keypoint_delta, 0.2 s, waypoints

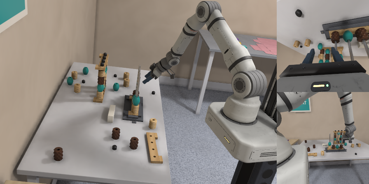R 142 772 1682, -59 77 24, -20 14 -97, 57. Base. Camera 916, 6 46 89, 99 -12 0

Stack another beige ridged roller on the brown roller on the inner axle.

R480497543510495514497498518
